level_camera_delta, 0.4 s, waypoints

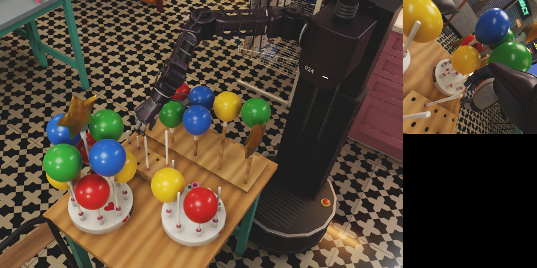R -138 951 881, -18 98 5, -65 -8 -76, 23, tips 12 21 104, 20 57 106, 5 58 105, -8 34 56, -18 33 50. Base. Camera 1204, 3 74 67, 100 -4 0

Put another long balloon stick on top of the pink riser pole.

R496526501500501500490t500504500i500494500m500495500r500500500l500500500
